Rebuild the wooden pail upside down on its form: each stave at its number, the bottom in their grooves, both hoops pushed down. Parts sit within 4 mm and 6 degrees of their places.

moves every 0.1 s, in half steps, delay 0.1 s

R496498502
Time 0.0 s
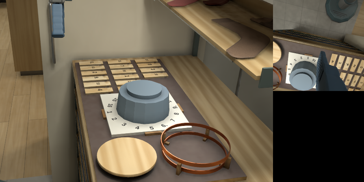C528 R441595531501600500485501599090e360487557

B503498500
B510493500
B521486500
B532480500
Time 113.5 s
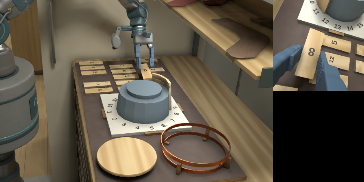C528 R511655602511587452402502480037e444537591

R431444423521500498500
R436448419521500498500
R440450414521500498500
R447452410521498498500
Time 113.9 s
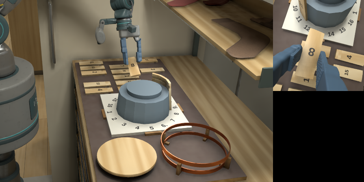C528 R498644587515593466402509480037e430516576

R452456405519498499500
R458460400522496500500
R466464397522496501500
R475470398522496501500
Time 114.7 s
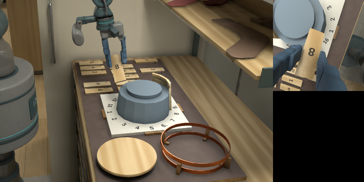C528 R485631548516599497403515479037e407499546

R523502404525492507500
R535510403526492506500
R545518405527490508500
R555526414530490509500
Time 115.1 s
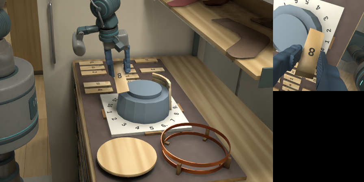C528 R489631528511598515404515477037e414502534

R563532422531490513500
R570538434532490515500
R574542445532490515500
R574542458533490517500
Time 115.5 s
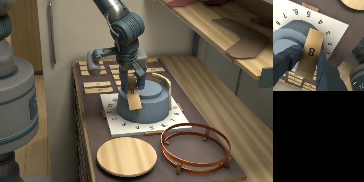C528 R501638511500593537404511473037e434517517

R566540470532492519500
R554534484532492519500
R539526495530492520500
R522514501524494516500
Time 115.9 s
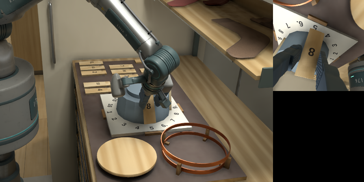C528 R515647504485581556405505468037e452543504

R509506505518496512500
R500498506
R496498506503500503500
R497496503
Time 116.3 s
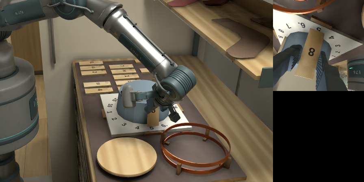C528 R518650504476571566406501465037e458558500

hold
hold
hold
R497496503
R496496506
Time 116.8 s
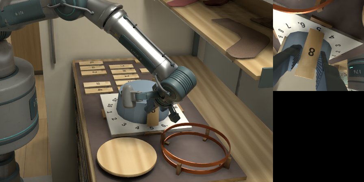C528 R518649504476571566406500465037e459558500

R497496508
hold
hold
hold
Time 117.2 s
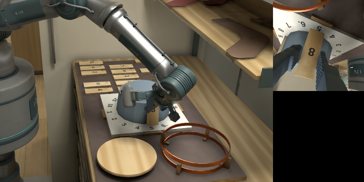C528 R518649505476571566406500465037e459558500

R490506517499500498500
R485512530
R485510532
R491506519
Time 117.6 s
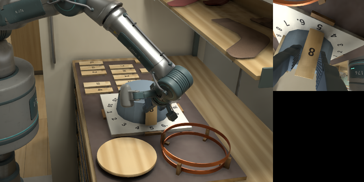C528 R516651509476571566406501465037e458556502

R495504509
R497502503499500498510
R497500503499500498508
hold
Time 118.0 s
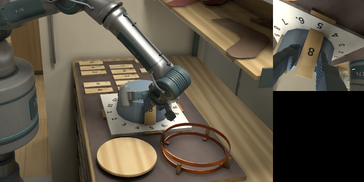C528 R516652510477572566406501465046e458555503

hold
R498496501
R497496497
hold
